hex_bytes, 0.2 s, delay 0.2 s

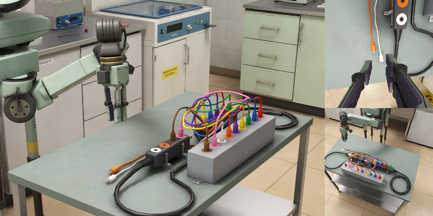R -131 547 1473, 7 99 -15, 78 -14 -61, 26. Base. Camera 1576, 0 33 94, 100 -1 0

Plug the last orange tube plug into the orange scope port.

7F67F88B585A7E97A0C7E800800800
